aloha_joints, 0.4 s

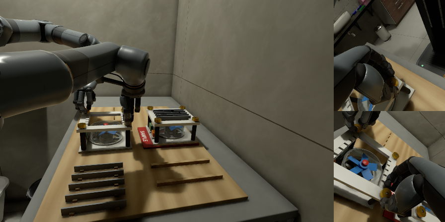R joints 64 43 -60 102 88 -60 -19, 542 44 937, 0 0 -100, 8 100 0, 24, tips 17 27 123, 25 68 124, 6 67 124, -13 40 66. L joints 53 88 -55 129 127 -67 -71, 395 183 938, 0 -1 -100, 42 91 -1, 24, tips 17 -28 123, 25 -68 124, 6 -68 124, -13 -40 66. Torso joints 632. Base. Camera 500 -567 1171, 26 92 -31, 97 -25 7
[0.930, 1.544, -0.961, 2.244, 2.212, -1.171, -1.242, 0.25, 0.017, -0.028, 0.123, 0.025, -0.068, 0.124, 0.006, -0.068, 0.124, -0.013, -0.040, 0.066, 1.120, 0.742, -1.041, 1.786, 1.533, -1.055, -0.340, 0.25, 0.017, 0.027, 0.123, 0.025, 0.068, 0.124, 0.006, 0.067, 0.124, -0.013, 0.040, 0.066, 0.632, 0.000, 0.000, 0.000]

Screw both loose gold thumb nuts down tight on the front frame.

[0.922, 1.539, -0.966, 2.242, 2.201, -1.166, -1.247, 0.22, 0.017, -0.024, 0.124, 0.025, -0.061, 0.125, 0.006, -0.060, 0.125, -0.013, -0.040, 0.067, 1.113, 0.741, -1.045, 1.785, 1.526, -1.049, -0.343, 0.22, 0.016, 0.025, 0.124, 0.025, 0.066, 0.124, 0.006, 0.059, 0.124, -0.013, 0.040, 0.067, 0.632, 0.000, 0.000, 0.001]
